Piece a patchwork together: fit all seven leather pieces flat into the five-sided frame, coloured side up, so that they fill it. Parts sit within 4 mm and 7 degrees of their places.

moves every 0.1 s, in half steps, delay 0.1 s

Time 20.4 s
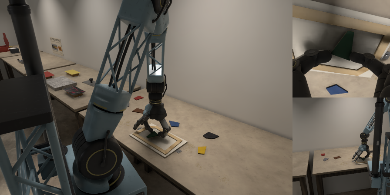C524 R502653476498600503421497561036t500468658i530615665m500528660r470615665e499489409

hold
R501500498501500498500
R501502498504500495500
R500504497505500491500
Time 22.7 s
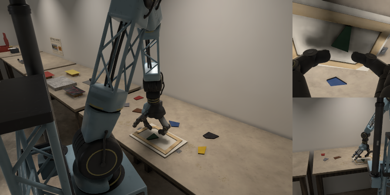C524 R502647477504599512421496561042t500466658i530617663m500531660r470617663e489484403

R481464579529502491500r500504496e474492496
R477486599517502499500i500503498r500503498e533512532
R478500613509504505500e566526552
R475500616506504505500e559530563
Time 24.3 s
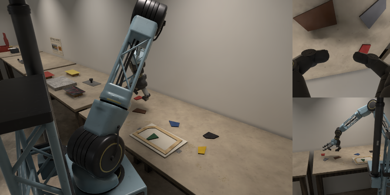C524 R479639572502593537430475567048t500463658i530624657m500535661r470625657e498510452

R478514611506504502500e491568574
R482514588e487554558
R487510558504502501500
R494506532
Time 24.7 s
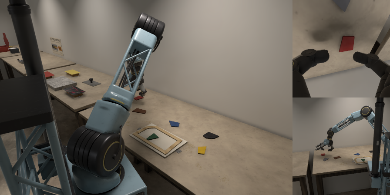C524 R474641595502592539433472569048t500463658i530624657m500535661r470624657e497524468

R499504513504500501500
hold
hold
R501498498501500498500
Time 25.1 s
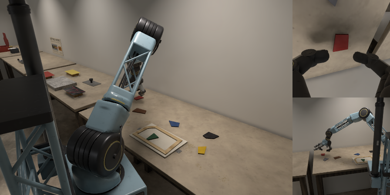C524 R473643599501592540434470569048t500463658i530624657m500535661r470625657e496527470

hold
hold
R500500500e510506501
Re524514500
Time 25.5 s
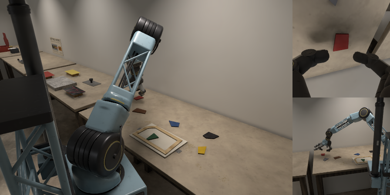C524 R473642599502591541433471569048t500463658i530624657m500535661r470625657e496526470

Re535522499
Re541526499
Re544528498
Re543530500
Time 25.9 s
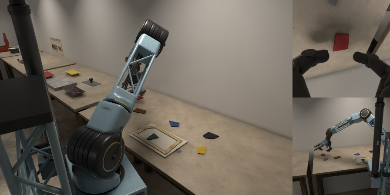C524 R473642599502591541433471569048t500463658i530624657m500535661r470625657e502530470

Re543532500
Re543534500
R501500498e543536500
Re541538499
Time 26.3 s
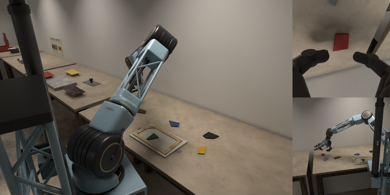C524 R473642599502591541433471568048t500463658i530624657m500535661r470625657e511537470

R500504503496500502500e529544509
R502512510487500502500e507548525
R501524520476500503500e485560545
R500534527468498504500e466576563
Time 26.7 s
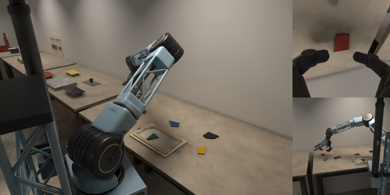C524 R473643600501593537434473570048t500463658i530624657m500535661r470624657e517545472

R502540528463498502500e448588574
R500544527466498502500
R497542524469498502500
R500536516476500500500e442580551
